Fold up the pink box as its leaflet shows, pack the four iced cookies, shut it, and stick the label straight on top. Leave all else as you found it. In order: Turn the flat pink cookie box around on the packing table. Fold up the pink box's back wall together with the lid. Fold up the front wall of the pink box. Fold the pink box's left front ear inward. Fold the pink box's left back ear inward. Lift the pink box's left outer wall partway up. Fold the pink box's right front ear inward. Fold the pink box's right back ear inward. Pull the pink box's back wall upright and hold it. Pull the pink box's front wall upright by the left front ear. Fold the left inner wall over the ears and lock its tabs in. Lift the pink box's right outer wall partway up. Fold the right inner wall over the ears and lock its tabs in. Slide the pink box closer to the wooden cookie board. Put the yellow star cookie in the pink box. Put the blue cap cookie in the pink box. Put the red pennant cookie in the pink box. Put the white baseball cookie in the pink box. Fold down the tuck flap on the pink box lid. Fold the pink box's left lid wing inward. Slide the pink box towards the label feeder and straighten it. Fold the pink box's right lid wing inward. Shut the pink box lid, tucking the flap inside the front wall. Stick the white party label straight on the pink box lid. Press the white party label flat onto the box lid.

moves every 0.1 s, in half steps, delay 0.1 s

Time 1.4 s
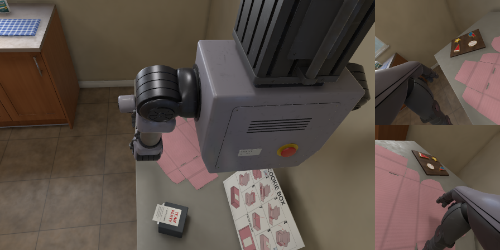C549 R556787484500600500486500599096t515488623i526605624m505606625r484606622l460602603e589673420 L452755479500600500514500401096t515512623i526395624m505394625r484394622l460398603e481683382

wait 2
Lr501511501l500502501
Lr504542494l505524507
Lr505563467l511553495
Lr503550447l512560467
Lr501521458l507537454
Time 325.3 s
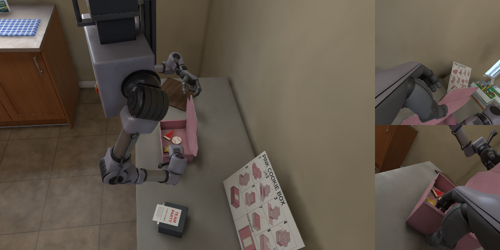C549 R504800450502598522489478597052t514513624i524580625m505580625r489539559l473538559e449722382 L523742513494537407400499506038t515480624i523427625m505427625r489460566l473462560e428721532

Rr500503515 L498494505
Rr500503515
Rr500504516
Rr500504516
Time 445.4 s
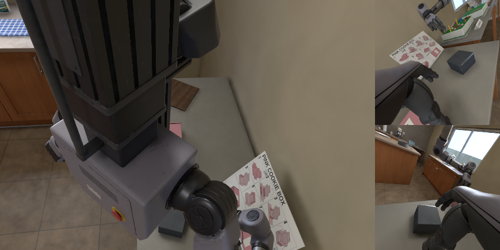C549 R539755345471596496424479562078t515500624i525593625m505593625r489540566l473537559e551706261 L475764427504598483414512550096t515512623i526394624m505393625r489460566l473462560e397718400

L451464410486510496500
L452466412487510498500
L457468416487510498500
L475480450492506498500
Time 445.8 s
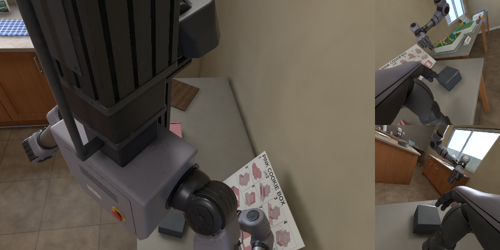C549 R539755345471596496424479562078t515500624i525593625m505593625r489540566l473537559e551706261 L464755405504596473419519556096t515512623i526394624m505393625r489460566l473462560e379707392

L491494484
hold
hold
hold
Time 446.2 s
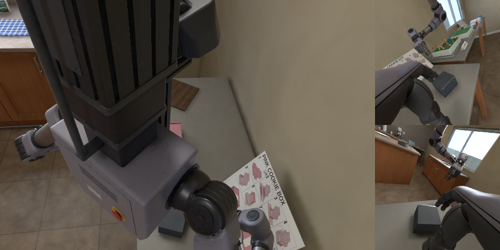C549 R539755345471596496424480562078t515500624i525593625m505593625r489540566l473537559e551706261 L462755403505596472420521556096t515512623i526394624m505393625r489460566l473462560e377706391

hold
hold
hold
hold
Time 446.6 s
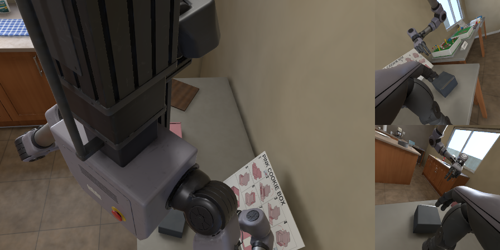C549 R539755345471596496424480562078t515500624i525593625m505593625r489540566l473537559e551706261 L462755403505596472420521556096t515512623i526394624m505393625r489460566l473462560e377706391

hold
hold
hold
hold
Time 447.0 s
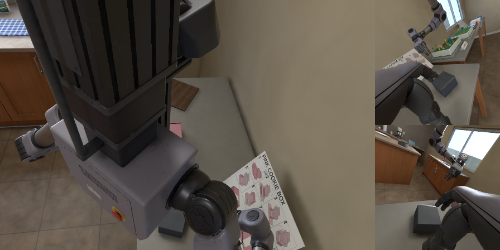C549 R539755345471596496424480562078t515500624i525593625m505593625r489540566l473537559e551706261 L462755403505596472420521556096t515512623i526394624m505393625r489460566l473462560e377706391

done
